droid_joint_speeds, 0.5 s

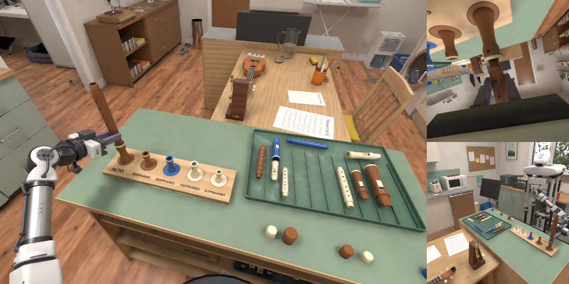R joints -89 57 64 81 -105 -58 54, 786 380 156, 86 -39 -33, 41 91 0, 28. Torso joints 669. Base. Camera 253 4 645, 72 3 -69, 5 -100 0

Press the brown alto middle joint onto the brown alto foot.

[0.01, -0.04, 0.00, -0.03, 0.01, 0.00, 0.05, 0.99, 0.000, 0.000, 0.000, 0.000]
